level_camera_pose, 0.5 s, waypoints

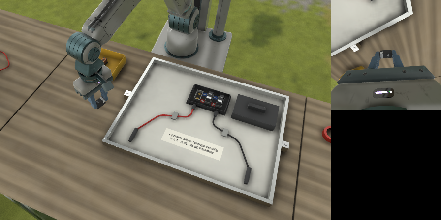R -206 713 553, 0 100 0, -66 0 -75, 35. Camera 782, 1 81 59, 100 -2 0
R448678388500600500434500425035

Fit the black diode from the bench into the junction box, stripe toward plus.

R455672390500600500411500455025
